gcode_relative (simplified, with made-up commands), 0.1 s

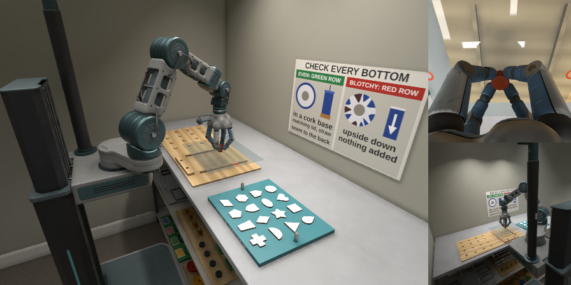R 490 -4 94, 0 0 -100, 71 70 0, 24, tips 0 -20 156, 21 0 157, 0 23 157, -22 0 157. Base. Camera 25 -924 558, 39 83 -40, 90 -43 -1

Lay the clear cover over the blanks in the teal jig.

G91 G1 X-1.9 Y-27.0 Z0.8 A0.0 B0.0 C0.0 S9.1
